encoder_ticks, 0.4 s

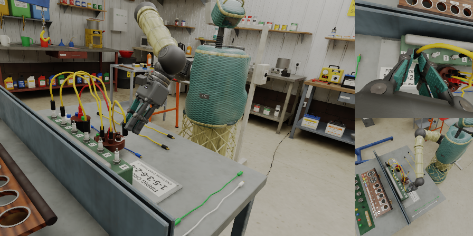R joints 126 5 46 74 -77 -64 88, 959 8 202, 48 -26 -84, -47 -88 0, 13. Torso joints 531. Base. Camera 1486 366 467, -87 -36 -34, -41 91 11
3477,2105,2570,2894,1173,1322,3044,13,531,0,0,2048

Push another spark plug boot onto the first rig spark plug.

3462,2106,2557,2875,1147,1350,3027,0,531,0,0,2048
